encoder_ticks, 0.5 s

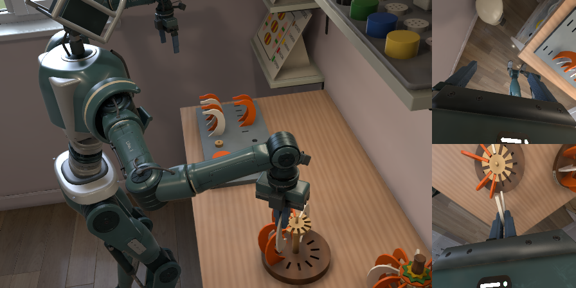R joints 101 103 -85 78 -96 106 -58, 254 -677 1088, 0 0 -100, 55 -84 -1, 5. L joints 107 64 -97 99 -81 98 -145, 452 344 1106, 0 0 -100, 0 -100 0, 110. Torso joints 452. Base. Camera -226 -1318 1902, 37 72 -59, 86 -50 -7
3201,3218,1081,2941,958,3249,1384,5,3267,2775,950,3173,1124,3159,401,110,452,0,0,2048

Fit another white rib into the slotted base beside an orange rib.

3141,3240,941,2952,1005,3052,1391,0,3276,2774,939,3173,1126,3154,400,110,453,0,0,2048
